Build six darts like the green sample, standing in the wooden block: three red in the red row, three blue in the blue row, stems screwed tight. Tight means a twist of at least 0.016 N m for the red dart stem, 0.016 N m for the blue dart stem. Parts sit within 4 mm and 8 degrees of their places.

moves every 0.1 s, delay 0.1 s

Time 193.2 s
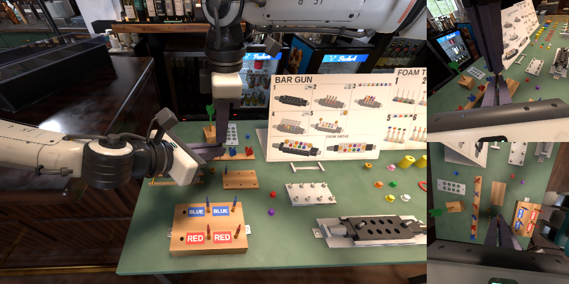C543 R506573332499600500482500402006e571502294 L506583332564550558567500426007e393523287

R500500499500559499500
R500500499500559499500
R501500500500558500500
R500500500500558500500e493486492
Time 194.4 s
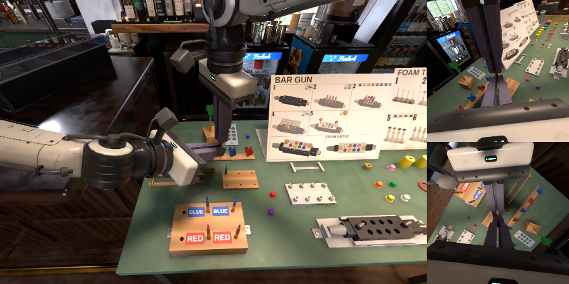C543 R506574332500600500472499596006e560486284 L506583332564550558567500426007e393523287

R500500500
R500500500500501500500
hold
R500500500500500500510
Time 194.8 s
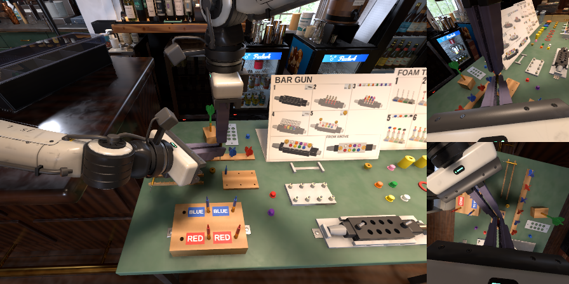C543 R506574332500600500491500600006e559485284 L506583332564550558567500426007e392523287

hold
hold
hold
R500500500500496500500
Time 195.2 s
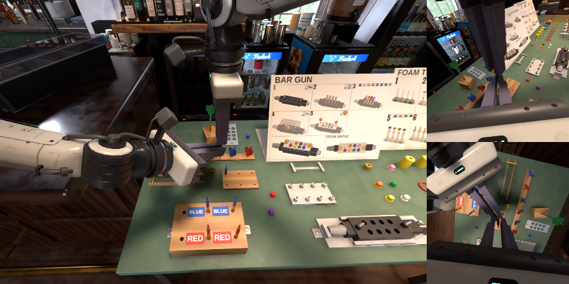C543 R506574332500600500491500600016e559485284 L506583332564550558567500426007e393523287

R500500500500475500500e512510509
R500500500500453500500
R501500500500443500500
R500500500500442500500
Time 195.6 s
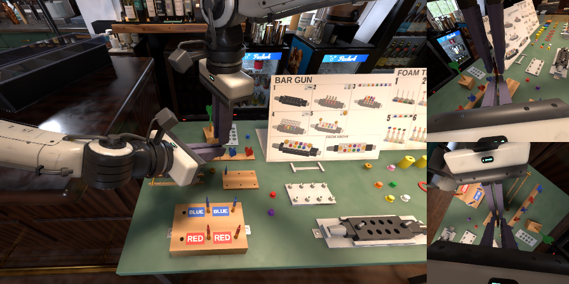C543 R506574332500600500446500584016e563489287 L506583332564550558567500426007e392523287

R500500500500442500500
R500500500500442500500
R500500500500441500500
R500500500500441500500
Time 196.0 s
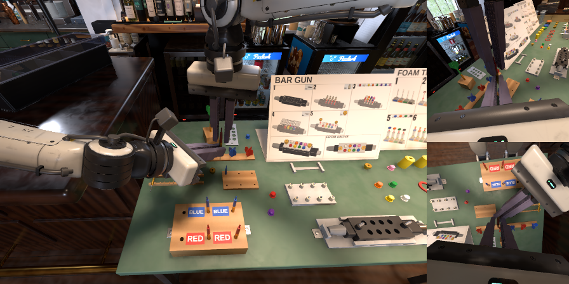C543 R506574332500600500400500499016e569497292 L506583332564550558567500426007e393523287

R500500500500442500500e504510505
R500501500500442500500
R500501500500442500500
R500500500500441500500
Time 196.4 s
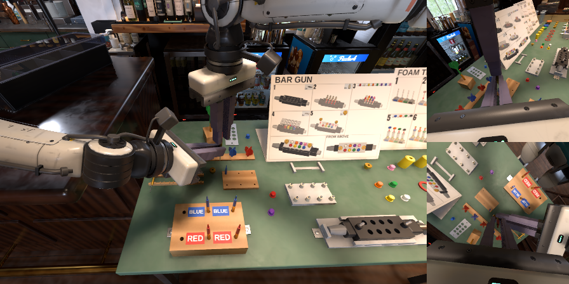C543 R506574332500600500438500422016e571502294 L506583332564550558567500426007e393523287

R500500500500441500500
R500500500500442500500e501508504
R500500500500442499500
R500500500500442499500
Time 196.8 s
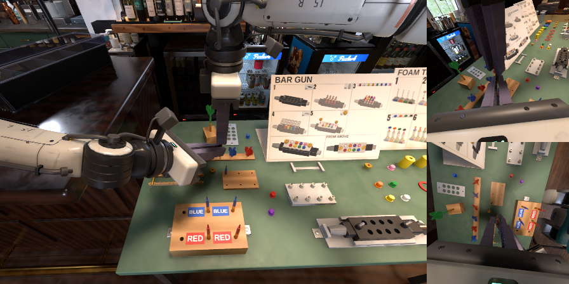C543 R506573332500600500512500401016e572505296 L506583332564550558567500426007e393523287

R500500500499441500500e500505502
R500500500499441500500
R500500500500442500500
R500500500500442500500
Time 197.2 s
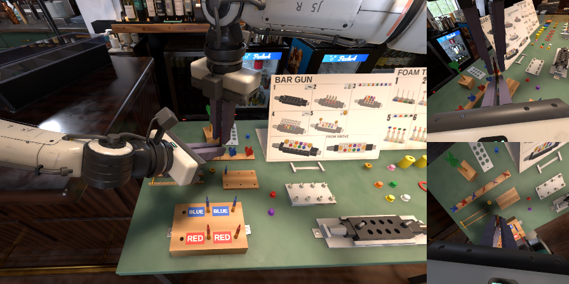C543 R506573332500600500585500447016e572508297 L506583332564550558567500426007e393523287

R500500500500441500500
R500500500500441500500e500506502
R500500500500442500500
R500500500500446500484
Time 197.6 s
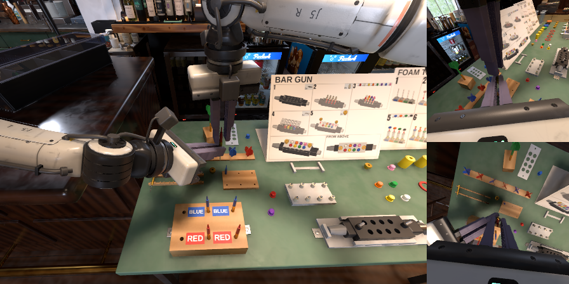C543 R506573332500600500590500544016e573513299 L506583332564550558567500426007e393523287

R500501500500466500500
hold
hold
hold
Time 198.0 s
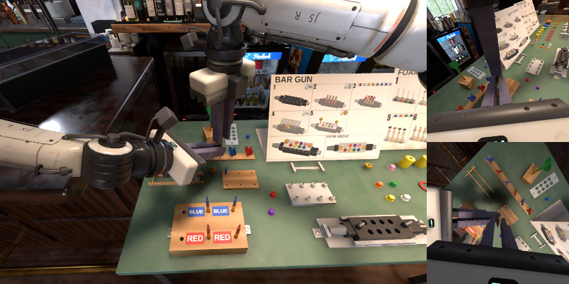C543 R506573332500600500573500568007e573514299 L506583332564550558567500426007e393523287

hold
R500500500500504500500
R500500500500524500500
R500500500500547500500e499491498
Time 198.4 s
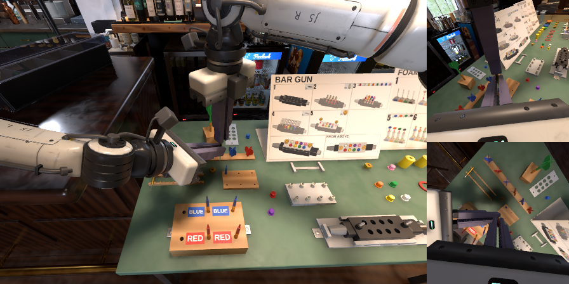C543 R506573332500600500583500556006e573514299 L506583332564550558567500426007e393523287

R500500500500557500500
R500500500500558500500
R500500500500558500500
R500500500500558499500
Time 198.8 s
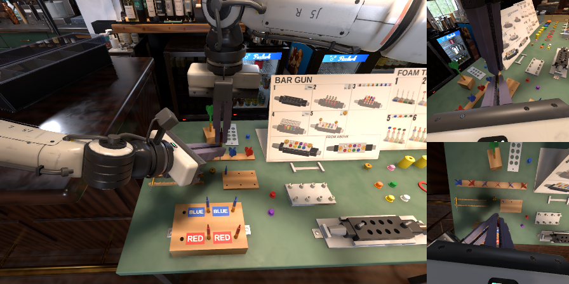C543 R506574332500600500596500471006e573511298 L506583332564550558567500426007e393523287

R500500500500558499500e498488495
R500500500500559500500
R501500500500559500500
R501500500500558500500
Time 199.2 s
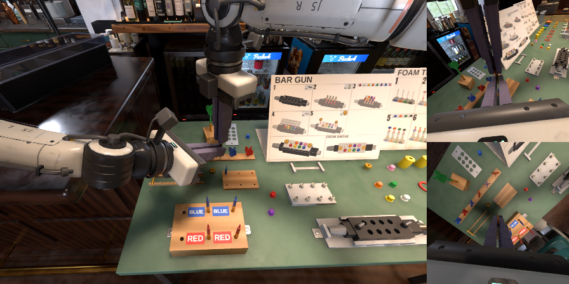C543 R506574332500600500537500407006e572506296 L506583332564550558567500426007e393523287

R501500500500558499500
R500499500500558499500e495486494
R500500500500558499500
R500500499500559500500
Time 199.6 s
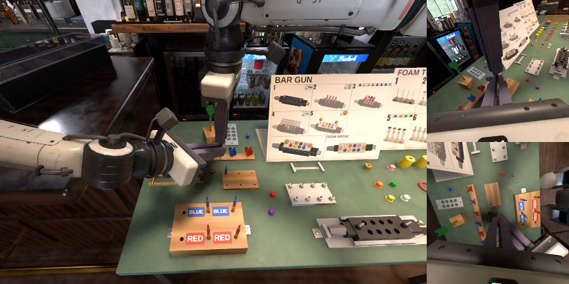C543 R506574332500600500452500412006e570501294 L506583332564550558567500426007e393523287

R501500500500559500500
R501500499500558499500e493486493
R500500499500558499500
R500499499500558499500
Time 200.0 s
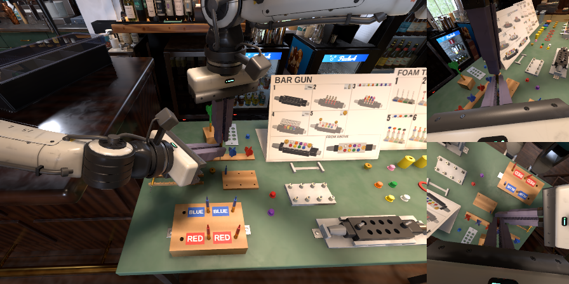C543 R506574332500600500401500483006e568496291 L506583332564550558567500426007e393523287

R500500499500558500500
R500500499500558500500e490486491
R500500499499558500500
R500499499499558500500
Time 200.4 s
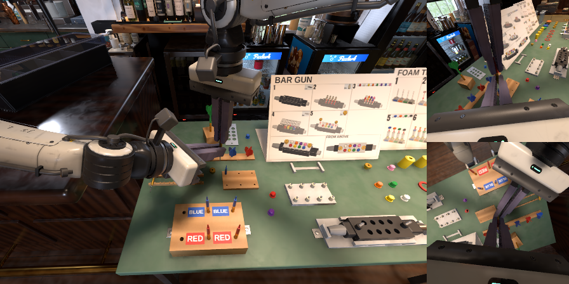C543 R506574332500600500425500566006e564490288 L506583332564550558567500426007e392523287

R500500499500559499500
R500500499500559499500
R499500499500558500500
R500500500500554500510e484489489
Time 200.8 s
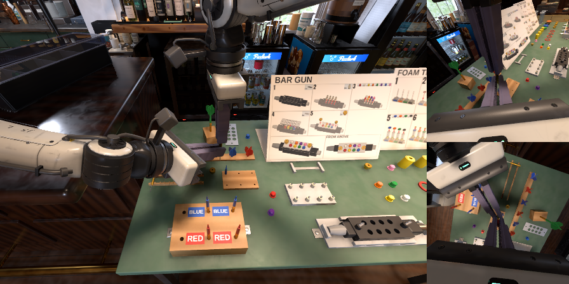C543 R506574332500600500505500600006e559485283 L506583332564550558567500426007e392523287

R500500500500533500500
R500499500500511500500
hold
hold
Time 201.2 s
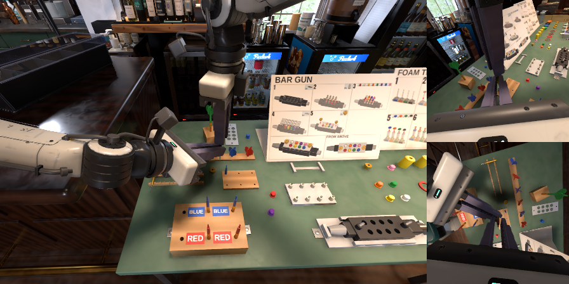C543 R506574332500600500534500594016e556483281 L506583332564550558567500426007e392523287

hold
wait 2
R500500500500475500500
R500501500500450500500
R500501500500442500500e520518516
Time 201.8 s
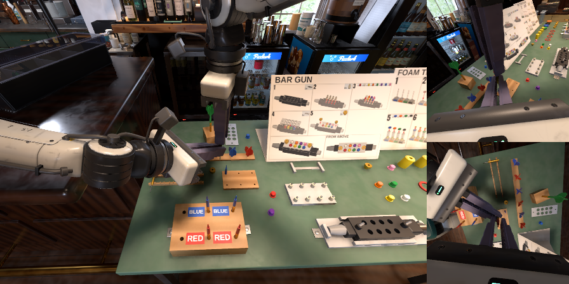C543 R506573332500600500508500600016e560485284 L506583332564550558567500426007e393523287

R500500500500442500500
R500500500500442500500
R500500500500442500500
R500500500500442500500
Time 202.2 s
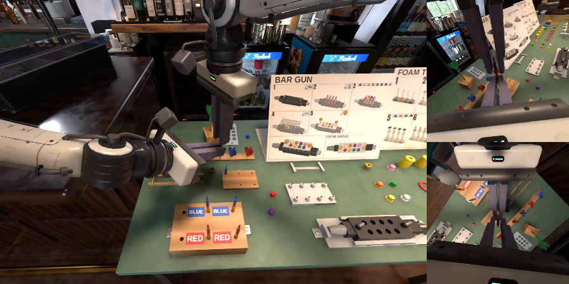C543 R506574332500600500428500569016e566493289 L506583332564550558567500426007e393523287

R500500500500442500500
R500500500500442500500
R500500500500442500500e505510506
R500500500500442500500
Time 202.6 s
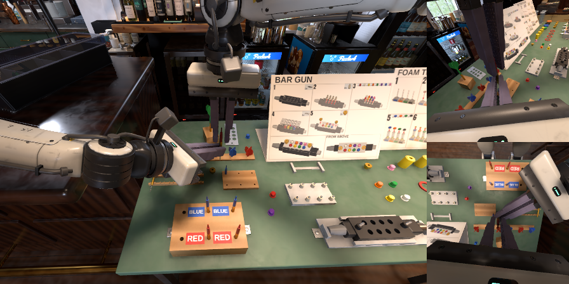C543 R506574332500600500401500487016e569498293 L506583332564550558567500426007e393523287

R500500500500442500500
R500501500500441500500
R500500500500441500500
R500500500500442500500e502509504
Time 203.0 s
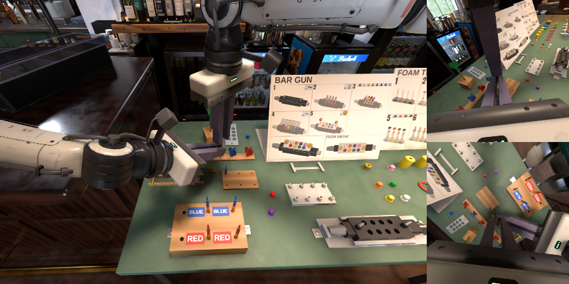C543 R506574332500600500448500414016e571504295 L506583332564550558567500426007e393523287

R500500500500442500500
R500500500500442500500
R500500500499442500500e500507503
R500501500499442500500
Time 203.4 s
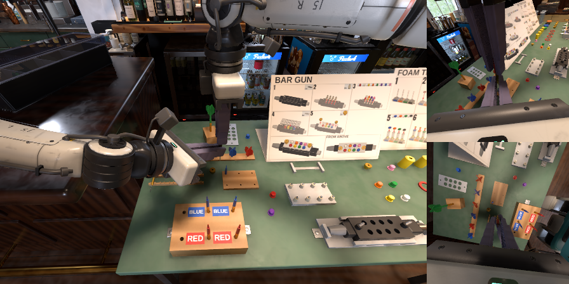C543 R506574332500600500534500406016e572507297 L506583332564550558567500426007e393523287

R500500499500441500500e500505502
R500500500501441500500
R500500500500442500500
R500501500500442499500
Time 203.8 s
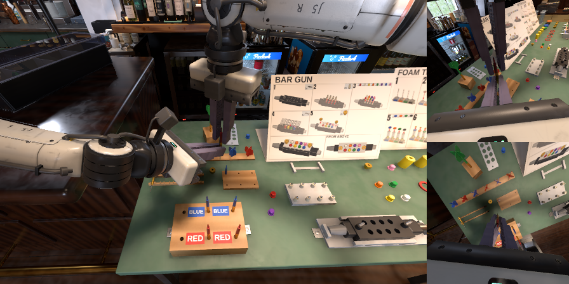C543 R506574332500600500595500468016e573511298 L506583332564550558567500426007e393523287

R500500500500442500500
R500500500500442500500e500505502
R500500500500446500484
R500500500500466500500
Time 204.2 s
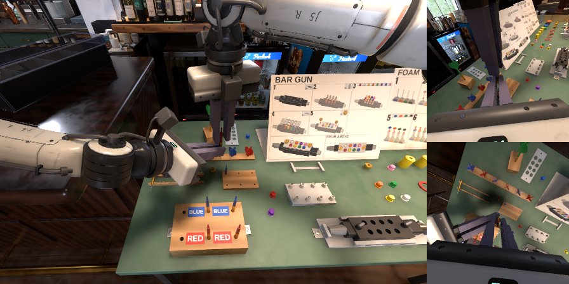C543 R506574332500600500585500552016e573514299 L506583332564550558567500426007e393523287

R500500500500488500500
hold
hold
hold
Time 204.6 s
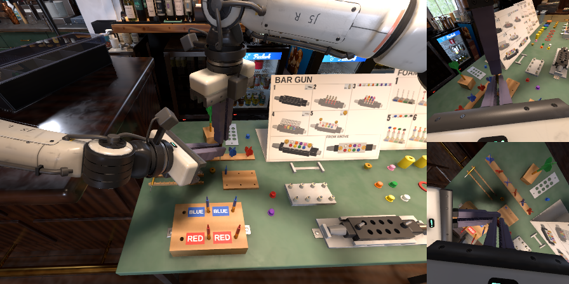C543 R506574332500600500573500568006e573514299 L506583332564550558567500426007e393523287

R500500500500504500500
R500500500500525500500
R500500500500547500500
R500500500500556500500
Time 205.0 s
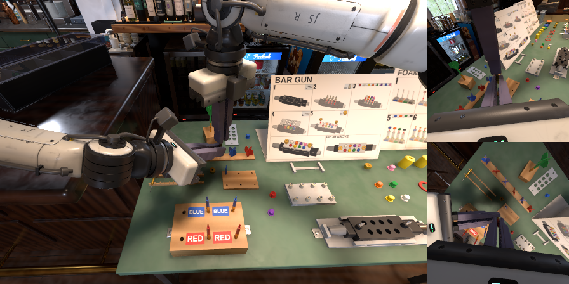C543 R506574332500600500588500547006e573513299 L506583332564550558567500426007e393523287

R500500500500558500500e499490497
R500500500500559500500
R500500500500559500500
R500500500500558500500
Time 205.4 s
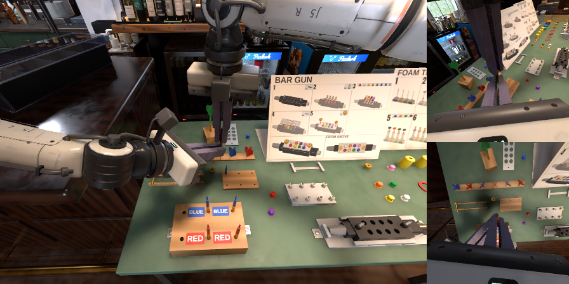C543 R506574332500600500592500461006e572510298 L506583332564550558567500426007e393523287

R500500500500558500500e498489496
R500500500500558500500
R501500500500558499500
R501500500500559499500
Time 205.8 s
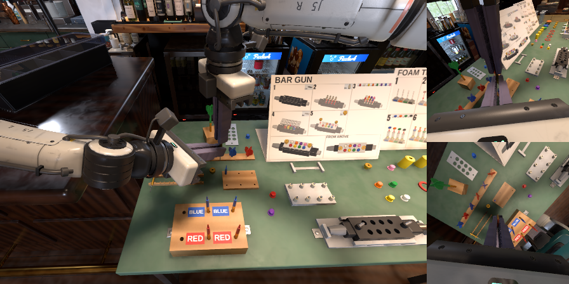C543 R506574332500600500527500404006e571506296 L506583332564550558567500426007e393523287

R501500500500559500500e497487494
R500500500501558500500
R500499500500558499500
R500500500500559500500
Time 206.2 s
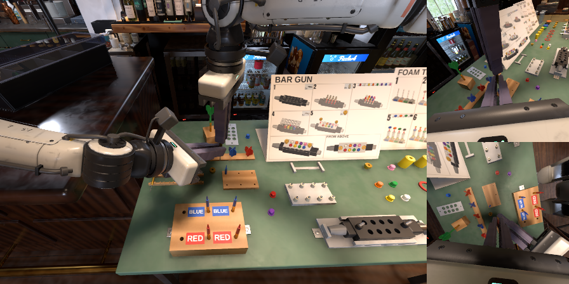C543 R506574332500600500442500418006e570500294 L506583332564550558567500426007e392523287

R500500500501555500500 L500500500500500500518
R500500500500534500500
R500500500500512500500
hold
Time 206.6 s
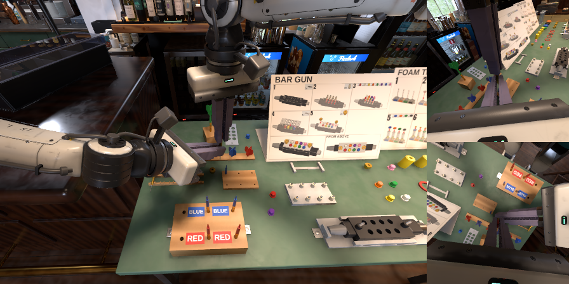C543 R506574332500600500405500468006e569498292 L506583333564550558567501426007e392523287

hold
hold
hold
L498500498
L496500496
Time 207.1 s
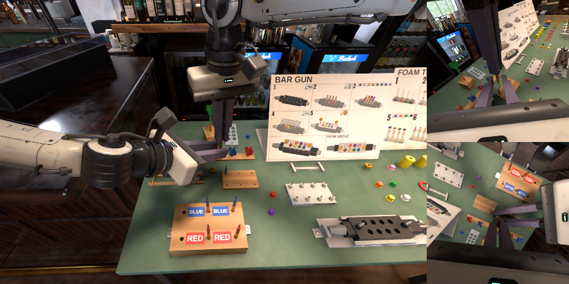C543 R506574332500600500405500469006e569498292 L506583332564550558567500426025e392523287

L493498493
L491498491
L489498491
L491498491
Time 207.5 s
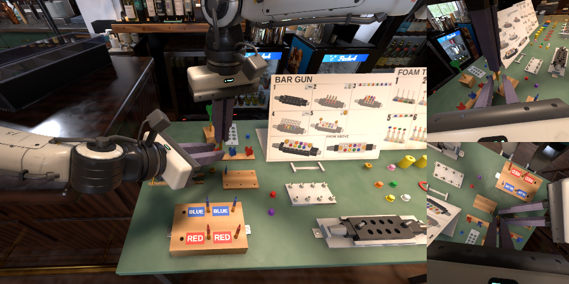C543 R506574332500600500405500469006e569498292 L502582329564550558567500426025e388523283

L495499495
hold
hold
R500499494 L496502502498497502492e504491502
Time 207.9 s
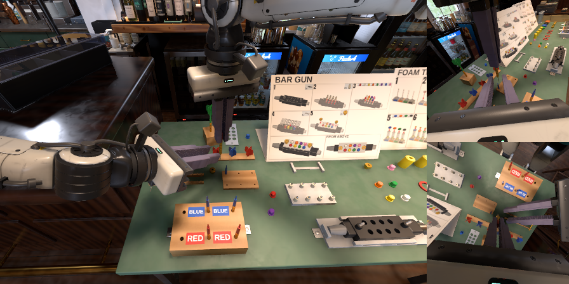C543 R506574332500600500405500469006e569498292 L500582327564550558567501426025e387523282

R500498485 L490504504495494504500e505484501
R501495473e509487490 L482508507492490508500e510476502
R501494462e512483487 L474512511488486511500
R502493453 L468514513484482513500
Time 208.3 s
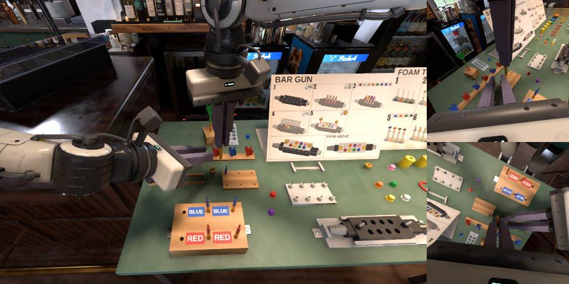C543 R506572323500600501405500469006e573492288 L495585330553561560575500434017e391513282

R500493448499501500500 L463516512480479514500
R492495450499504500500 L462516511478479513500
R482498455499507500500 L463516510477479512500
R470502463499512499500 L465516507476480511500
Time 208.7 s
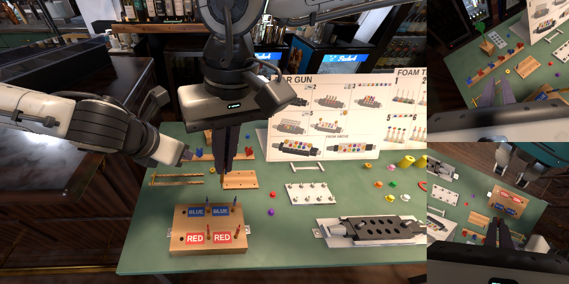C543 R504570301500600501404500473006e574485283 L478592335521585549592500460017e399502284

R462506471499516500500 L469516504474482510500
R460511477499516501500e459492495 L474516500472485510500
R464515482500514501500 L479516497471487511500
R475520488500510501500 L482515496471488510500
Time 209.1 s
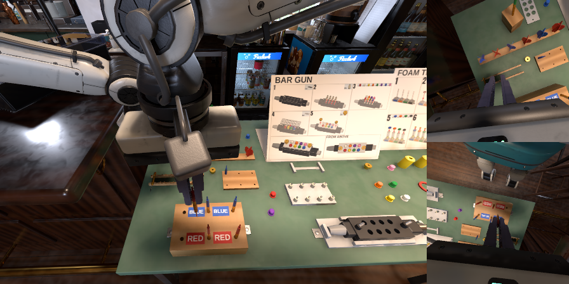C543 R488574289501600500400501496006e556482280 L465598337498599513599504484017e410506292

R486524494500506501500 L482514495471489509500
R494528498 L483513496472489508500
R498529499 L484513497474489507500
R500527500 L485516497480490506500e530533514
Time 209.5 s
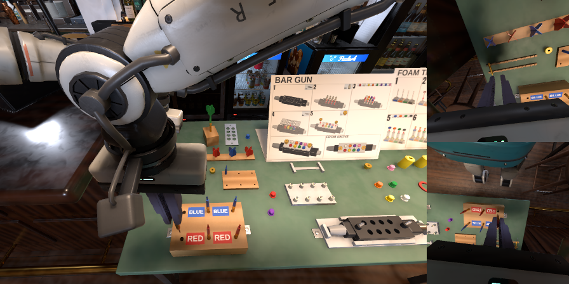C543 R482585286500600500400500503006e549485282 L458605335487594468599513497017e424520302

R501525500 L486518498486493504500
R501523499 L488517499493496502500
R500520500 L490515500497498501500
R500517500 L494509501
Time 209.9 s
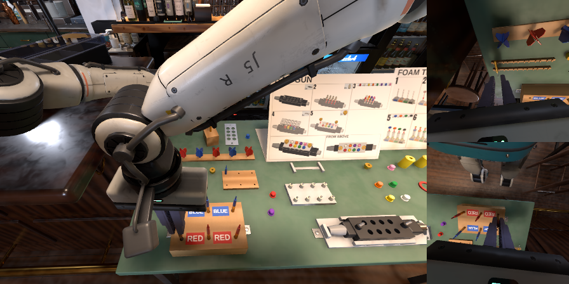C543 R482596286500600500400500503006e545488284 L452612333487585449599517503017e429531304

R500515500
R500511500
R500507500
R500504500
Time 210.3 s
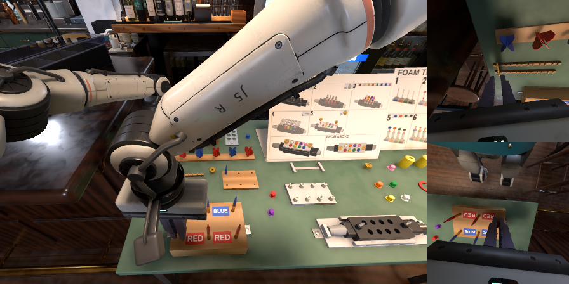C543 R482602286500600500400500503006e543490285 L452613334487585449598517503017e430531304

hold
hold
hold
R500500500500500500514
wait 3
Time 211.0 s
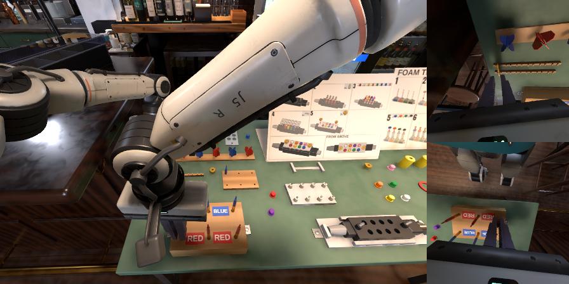C543 R482602286500600500400500503006e543491285 L452613334487585449598517503017e430531304

hold
hold
R500497500
R500492500
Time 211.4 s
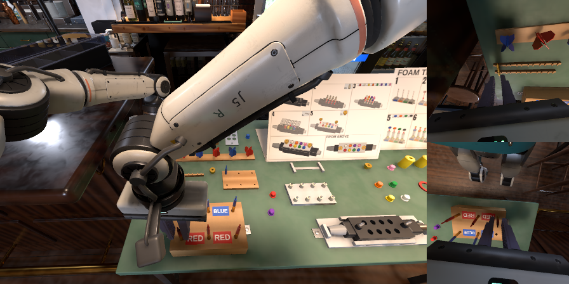C543 R482602286500600500400500503020e543490285 L452613334487585449598517503017e430531304

R500483500
R500474500
R501469503500496500500
R503470507500489500500
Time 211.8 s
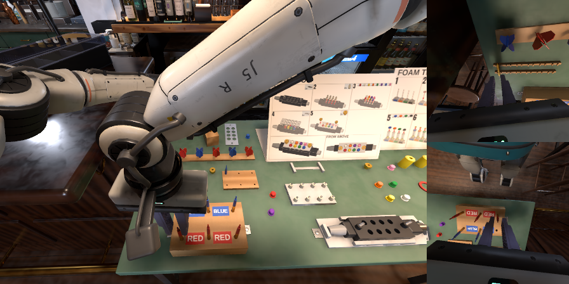C543 R483592287500600500400500501020e548487284 L452613334487585449598517503017e430531304

R507477512499480500500
R510487518499469499500
R512496523500460499500
R513502526500455500500
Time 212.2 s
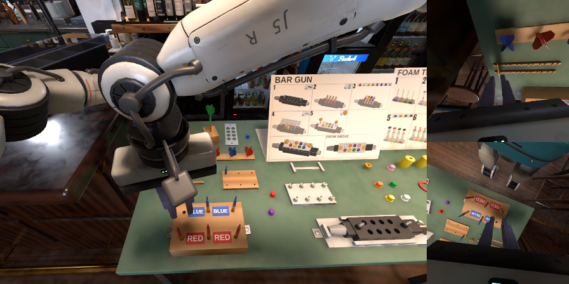C543 R487585294500600500410500457020e556491288 L452613334487585449598517503017e430531304

R514504527500453500500
R515505528500452500500e518520512
R515505528500451500500e517519510
R515505527500451500500e516520510
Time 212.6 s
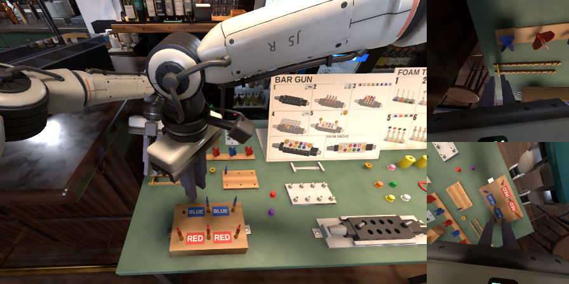C543 R493587306500600500461500408020e565500294 L452613334487585449598517503017e429531304

R514505527500451500500e514520509
R515505528501451500500e513518507
R515505528501451500500e512518506
R514504527500451500500e510517505
